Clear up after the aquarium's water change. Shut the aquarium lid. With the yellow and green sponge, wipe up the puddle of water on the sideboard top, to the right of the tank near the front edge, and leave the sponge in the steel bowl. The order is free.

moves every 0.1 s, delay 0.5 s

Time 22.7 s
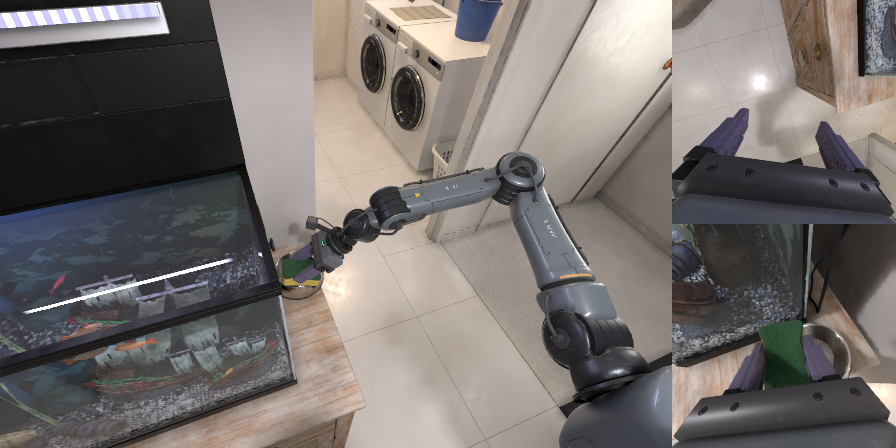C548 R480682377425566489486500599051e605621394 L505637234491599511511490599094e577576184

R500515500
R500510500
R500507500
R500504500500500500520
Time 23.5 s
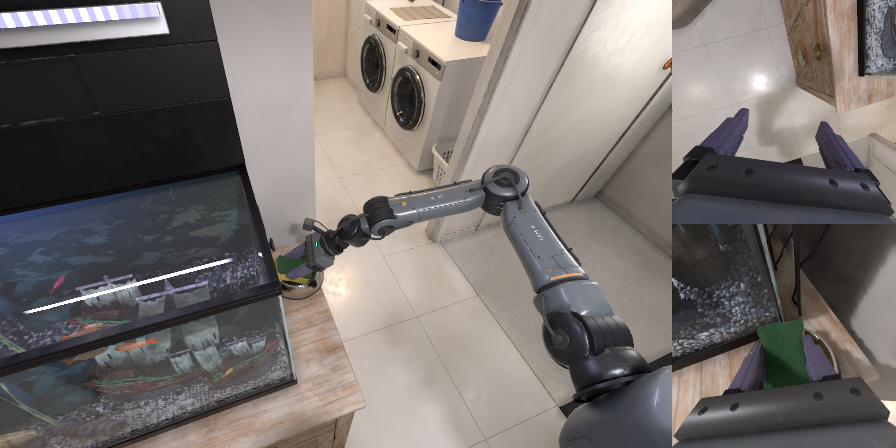C548 R476694383421561490488500599052e603630395 L505637234491599511511490599094e577576184

hold
hold
hold
R500495500
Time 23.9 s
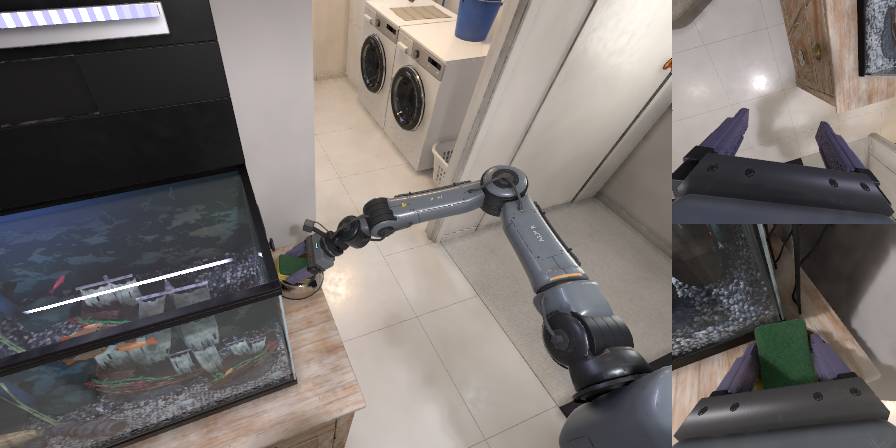C548 R476694383422561490488500599071e603630395 L505637234491599511511490599094e577576184

R500491500
R500484500
R502477500
R507471501
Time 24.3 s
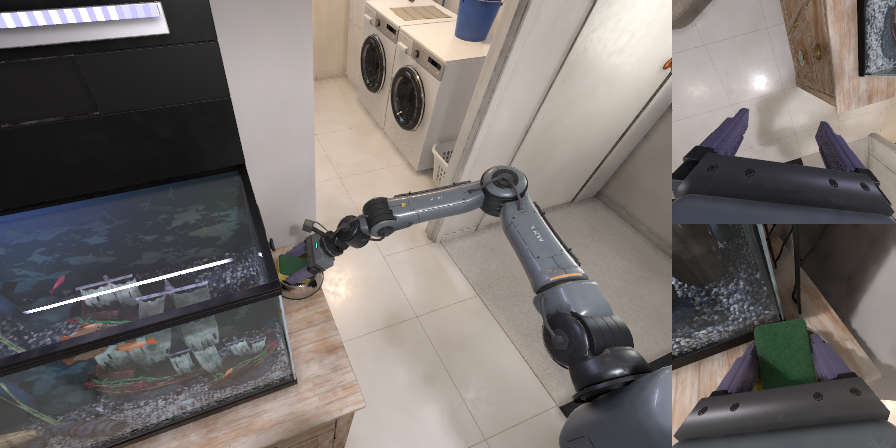C548 R476695383422562490488500599071e603630395 L505637234491599511511490599094e577576184

R513468502
R521466504
R527464504499499501500
R525459505498499502500
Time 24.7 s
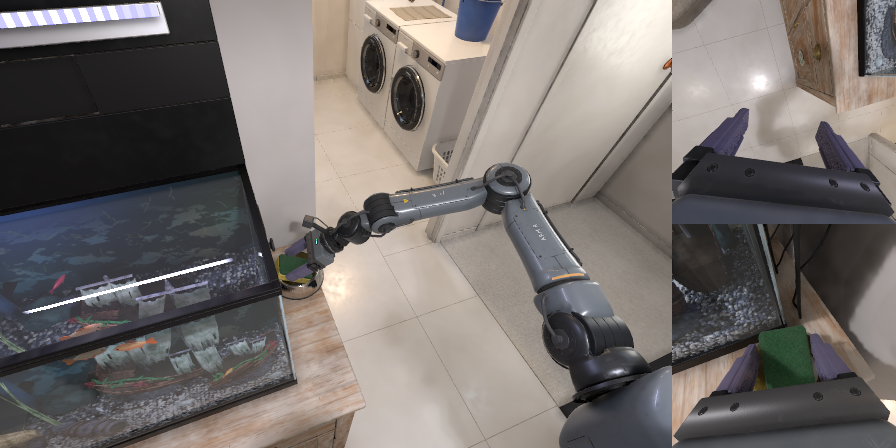C548 R477688383422561490488500599071e604626395 L505637234491599511511490599094e577576184

R517454504497499503497
R505447504496499505500
R495442504495498507500
R489439504494498508500
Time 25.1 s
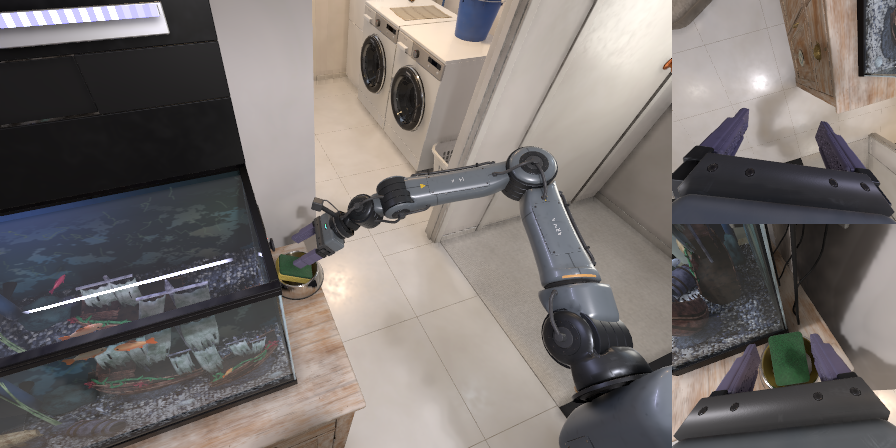C548 R485672384421561490487500599071e614611391 L505637234491599511511490599094e577576184

R487438504494498508500
R487437503494498508500
R487437503493497508500
R488437503493497508500
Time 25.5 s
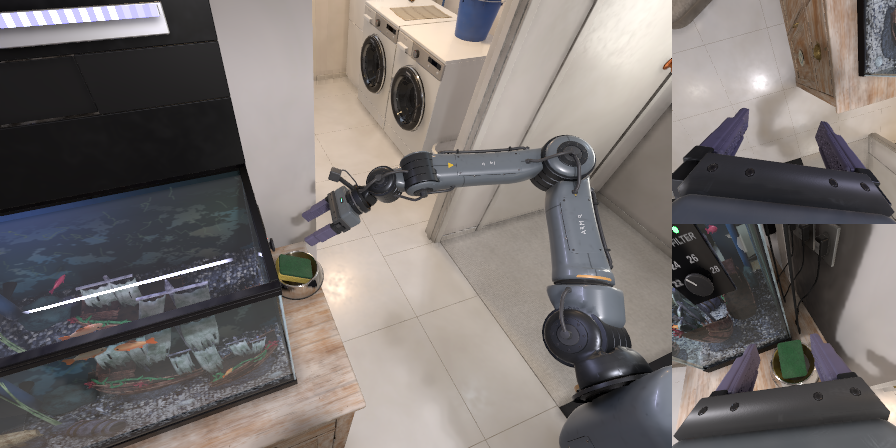C548 R489649386417554485485505599071e622605389 L505637234491599511511490599094e577576184

R488437502494498509500
R489437500494498509497
R489437500494498508500
R489437500494498508500
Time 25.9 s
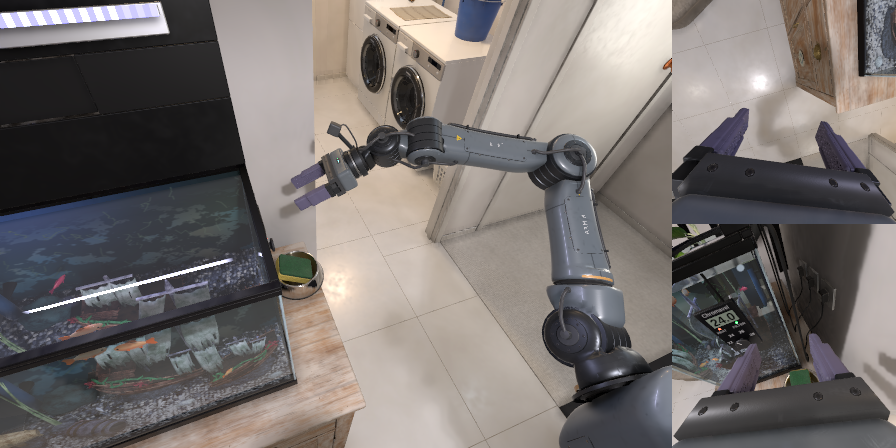C548 R483621388412542477481513597068e620604388 L505637234491599511511490599094e577576184

R489437499494498508500
R490438499494499508500
R491442499494499508500
R493454500495499507500
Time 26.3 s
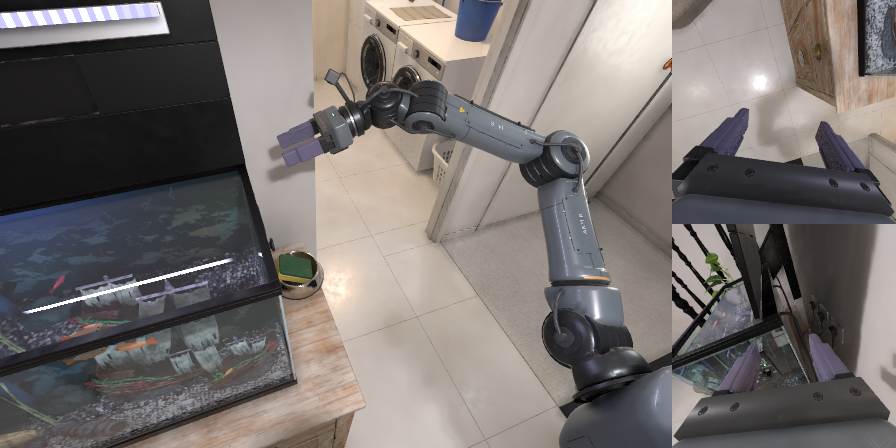C548 R478593388409528471475519595068e613600386 L505637234491599511511490599094e577576184

R495466500497499505500
R497480500498499503500
R498491500
hold
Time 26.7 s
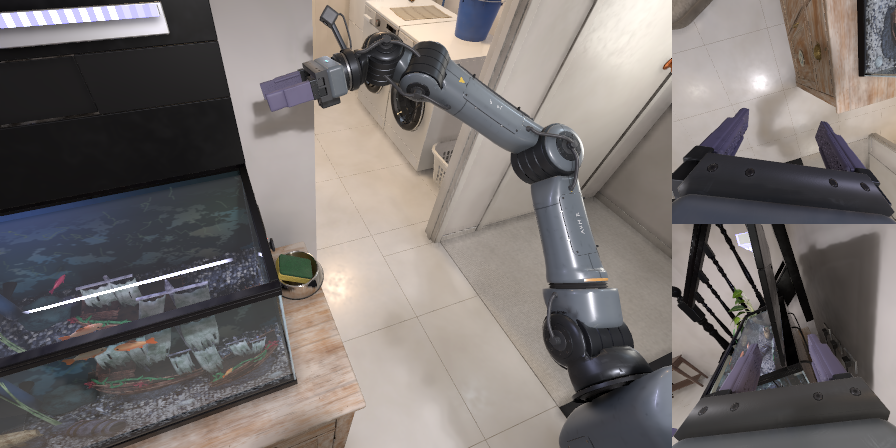C548 R474566388407514466470524592065e604593381 L505637234491599511511490599094e577576184

hold
hold
hold
R495501498500500500497
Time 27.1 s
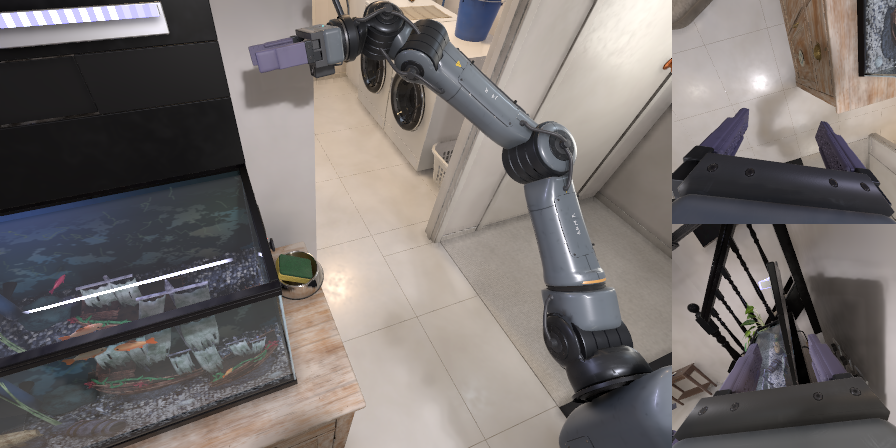C548 R472556388407509465468526591065e599591378 L505637234491599511511490599094e577576184

R488501495
R479502492
R473502491
R472501489
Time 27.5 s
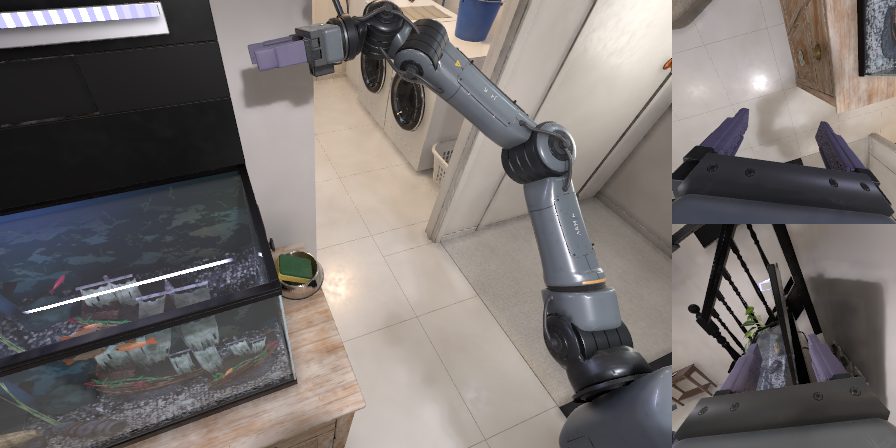C548 R472556388407509465468526591065e599591378 L505637234491599511511490599094e577576184

R476500488501500501500
R484499486504501504500
R493496484508501506500
R501494480512500507500
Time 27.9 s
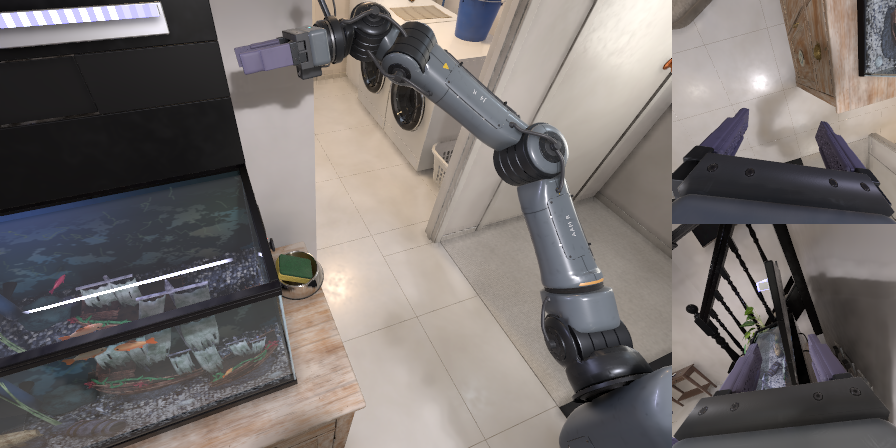C548 R464557385407509465468526591065e591591375 L505637234491599511511490599094e577576184

R506492477514500508460
R509493475515500509460
R510493473516500510467
R511495473516499510500
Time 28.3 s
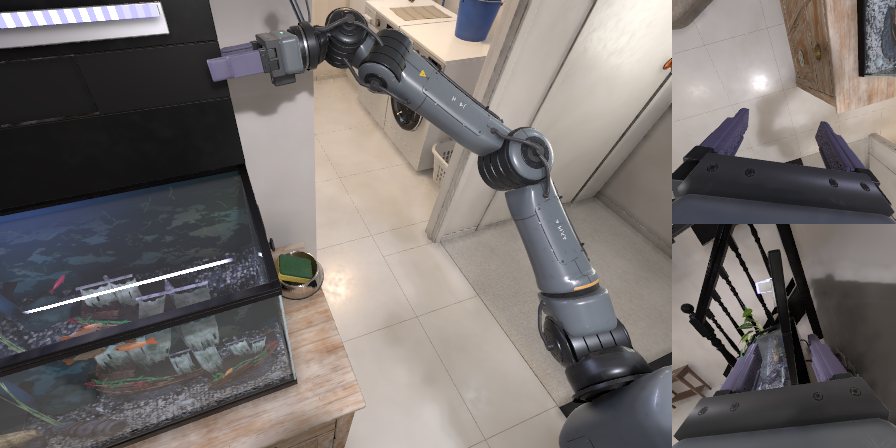C548 R456556379406507466467518593062e586590372 L505637234491599511511490599094e577576184

R511498473515499509500
R510501473515499509500
R510503473515499509500
R510505473515499509500
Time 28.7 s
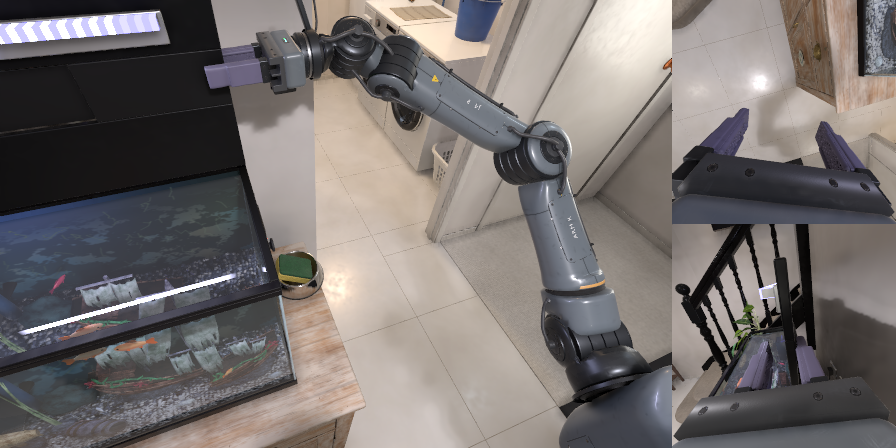C548 R459553369406502467467492594023e594587372 L505637234491599511511490599094e577576184

R510507473515499509500
R510510474515498508500
R509512474516498508500
R509513474516498508500
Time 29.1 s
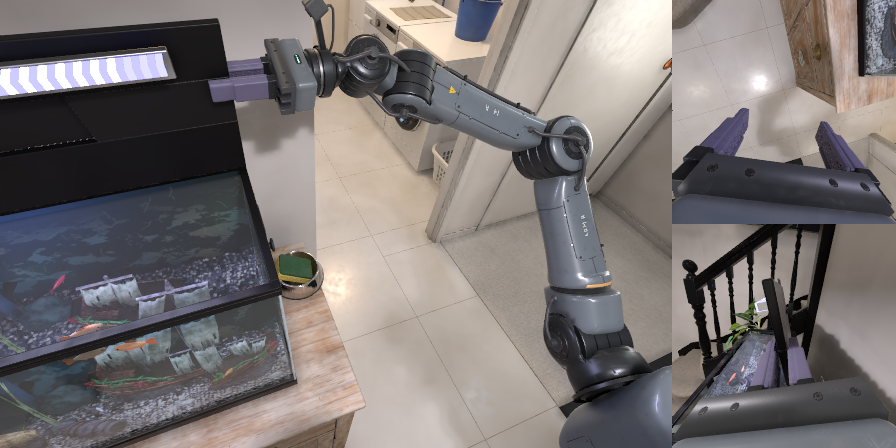C548 R464553356406496466469466589017e601584373 L505637234491599511511490599094e577576184

R509515474515497508500
R509517476515497508500
R509519477515497509500
R508521477515497508500e503503503
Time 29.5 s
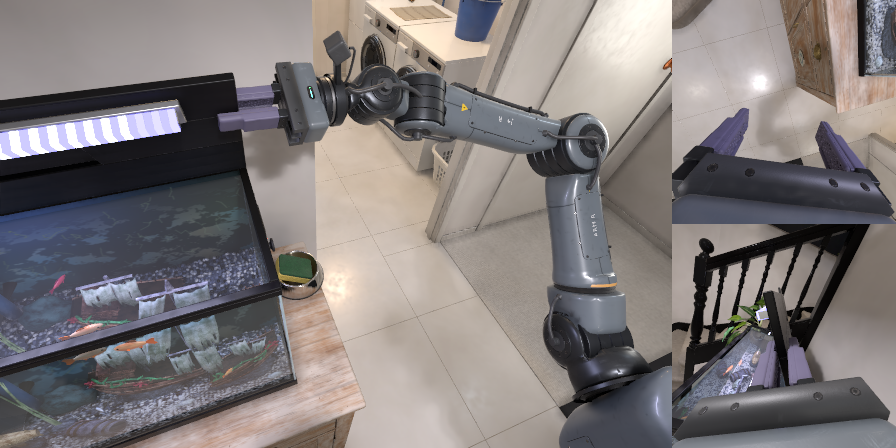C548 R468557344408493462473441577017e606583373 L505637234491599511511490599094e577576184

R508523479516497508500e501508508
R508524480516497508500e500508508
R508526482516497507500
R509527484515496507500
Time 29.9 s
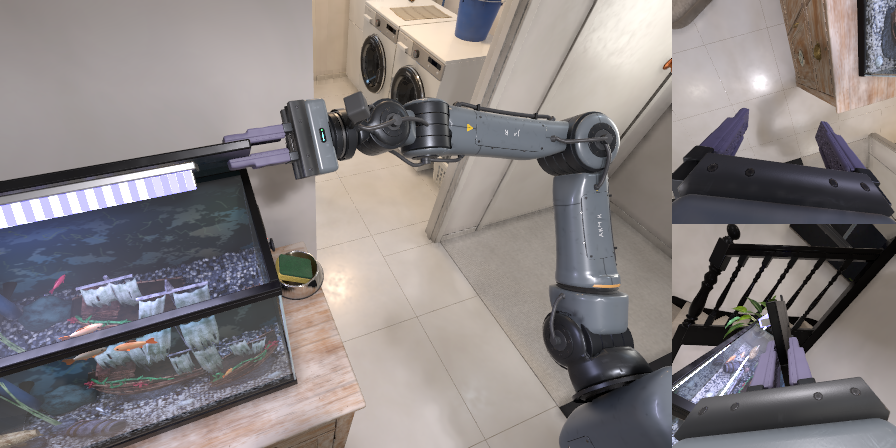C548 R472565333410491457479422559017e609582373 L505637234491599511511490599094e577576184

R509527486515496507500
R508525489514497506500
R506527491512498504500
R505519494509498504500
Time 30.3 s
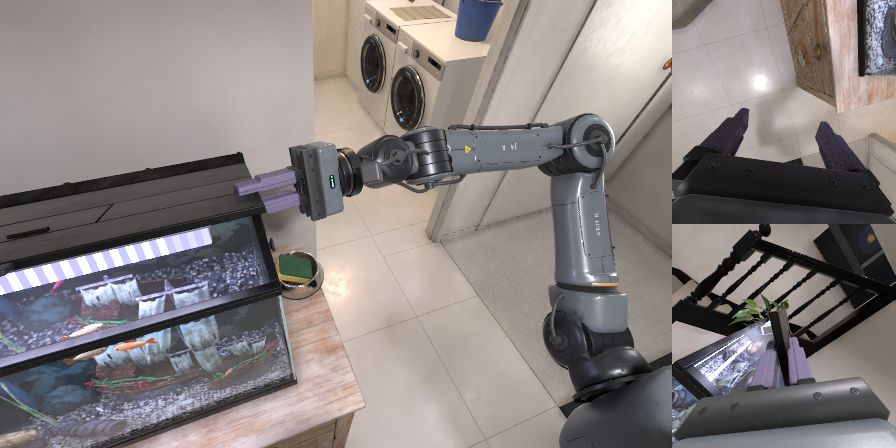C548 R475577324413493451487408537017e610585375 L505637234491599511511490599094e577576184

R504516496508498503500
R503512497506498502500
R502510498504499501500
R501504499502499501500
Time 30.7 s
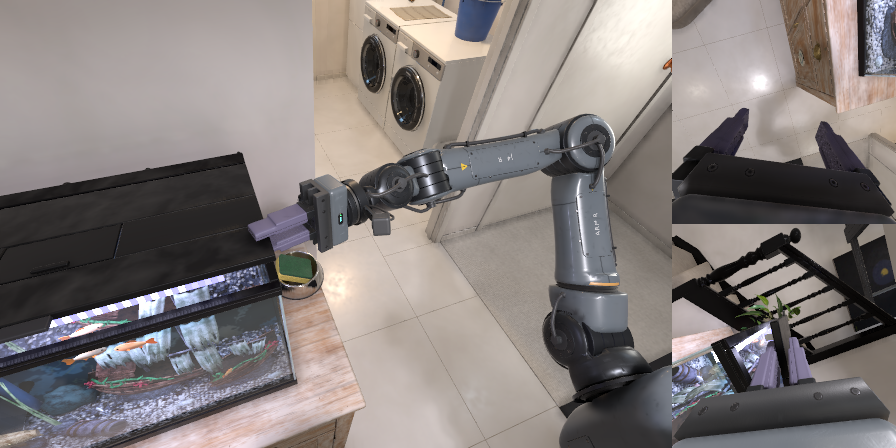C548 R479588319416496446494402516017e611585376 L505637234491599511511490599094e577576184

R500501499
hold
hold
R503499501
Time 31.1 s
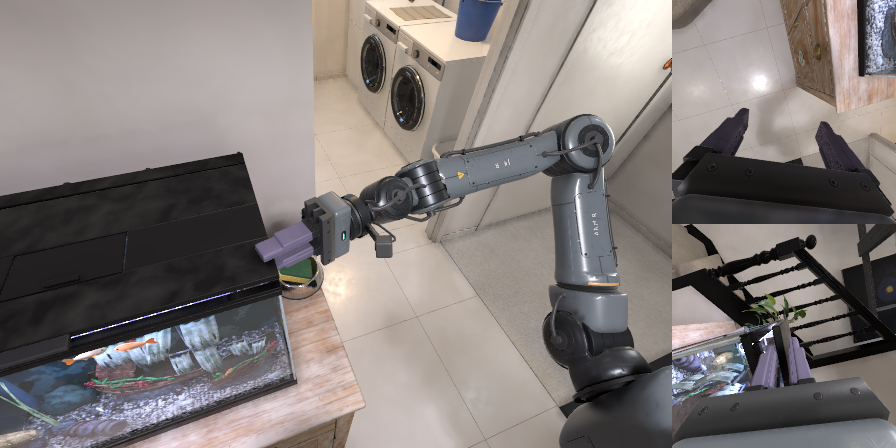C548 R480594318417499444497400506017e610586376 L505637234491599511511490599094e577576184

R507499503
R514499505
R520498507500500500521
R527494511e530502502
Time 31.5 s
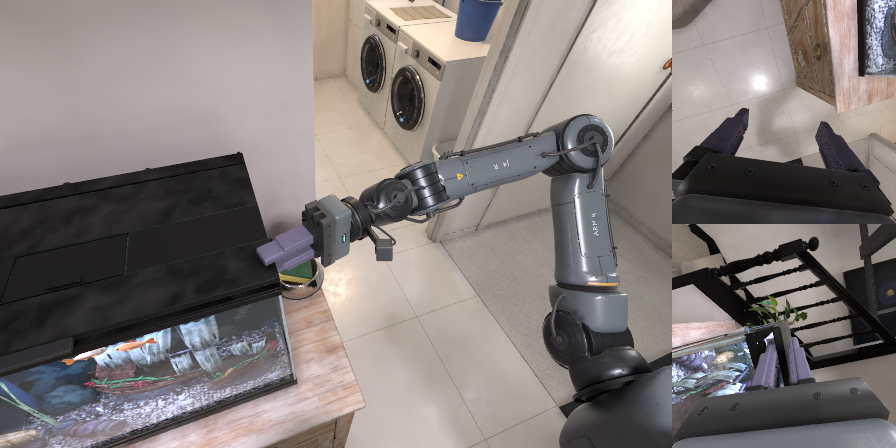C548 R480595318417499444498400506017e610586376 L505637234491599511511490599094e577576184

R531491513500500500540e535502500
R531492512500500500540e535508503
R528491510500500500540e531516508
R518494506500500500540e520513507
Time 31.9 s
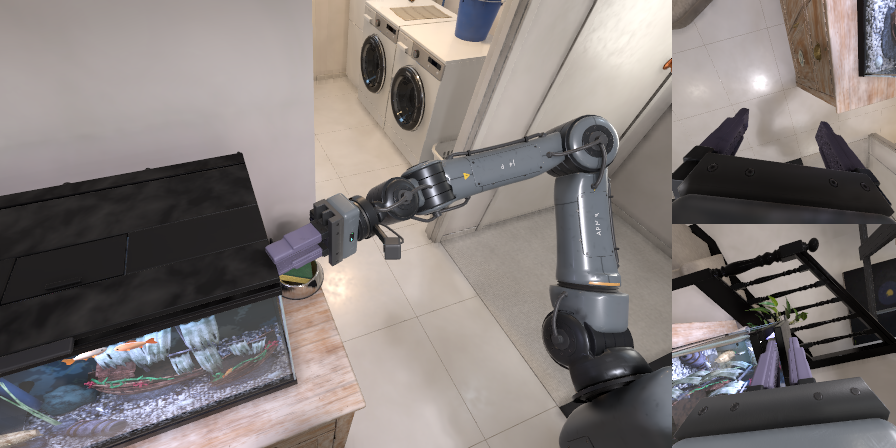C548 R485595319417499444498400506017e616587377 L505637234491599511511490599094e577576184

R508497503500500500534
R503499501
hold
hold
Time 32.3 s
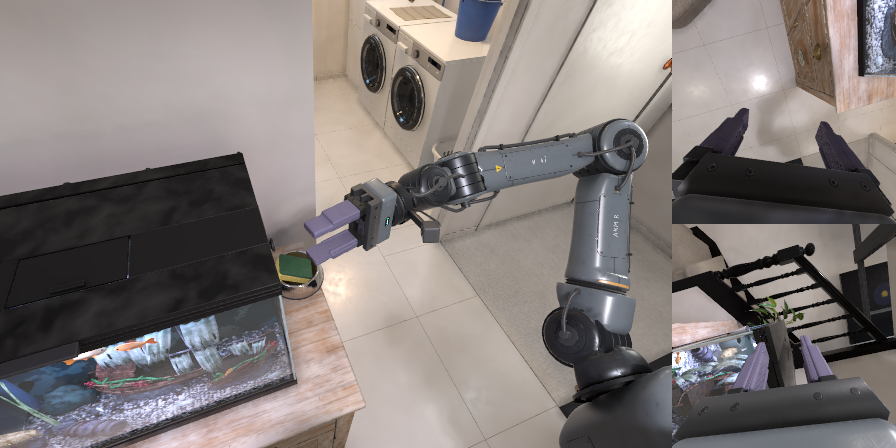C548 R499590324417498444498400506060e631591379 L505637234491599511511490599094e577576184

hold
hold
hold
hold
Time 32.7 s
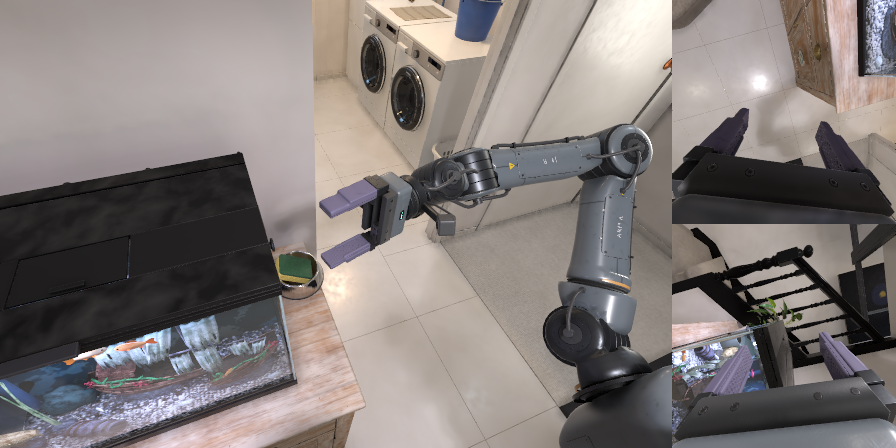C548 R501590325417498444498400506094e634592379 L505637234491599511511490599094e577576184

hold
hold
hold
hold
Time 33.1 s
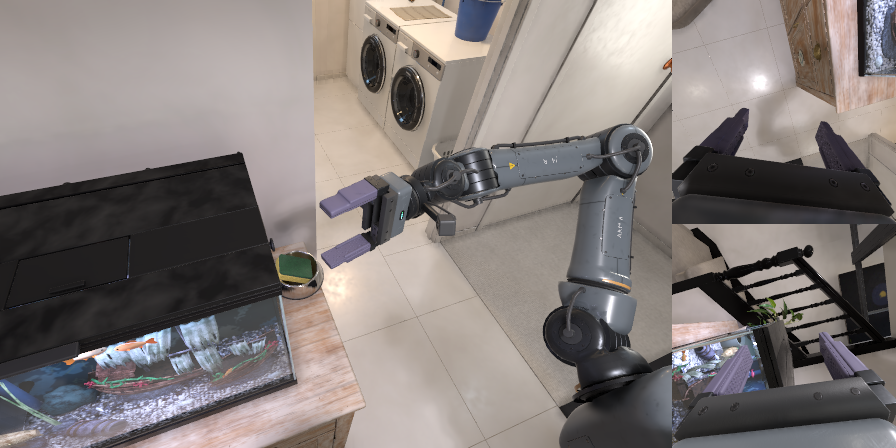C548 R501590325417498444498400506094e634592379 L505637234491599511511490599094e577576184

hold
hold
hold
hold
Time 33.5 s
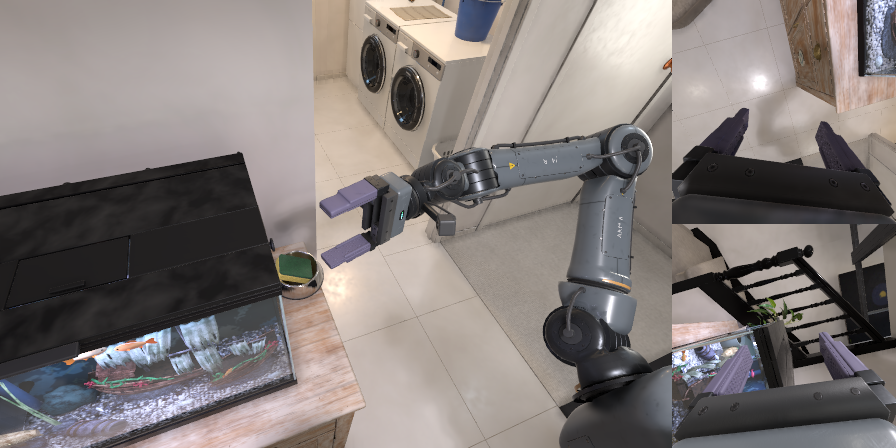C548 R501590325417498444498400506094e634592379 L505637234491599511511490599094e577576184

hold
hold
hold
hold
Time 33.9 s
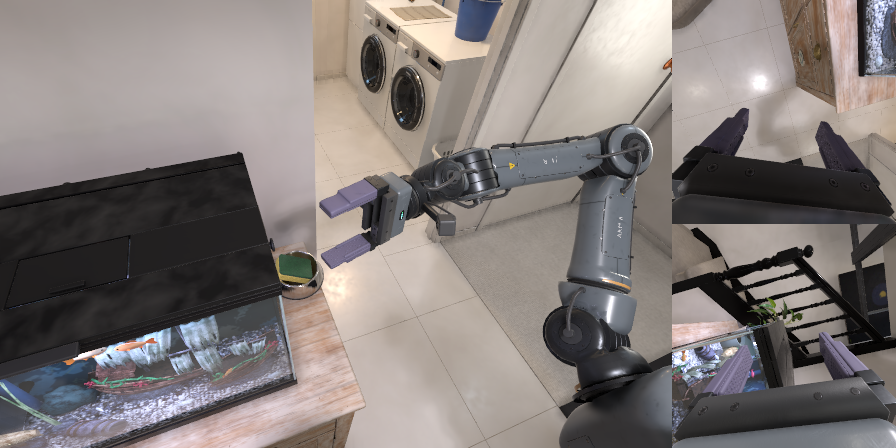C548 R501590325417498444498400506094e634592379 L505637234491599511511490599094e577576184

hold
hold
hold
hold
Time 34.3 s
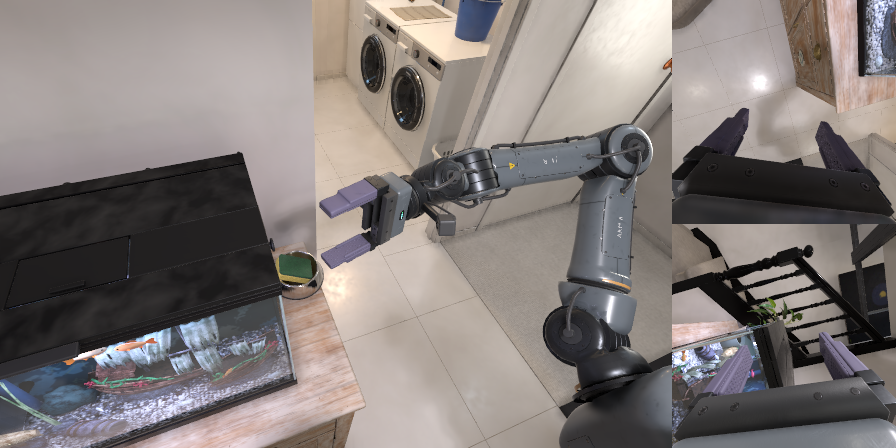C548 R501590325417498444498400506094e634592379 L505637234491599511511490599094e577576184

done
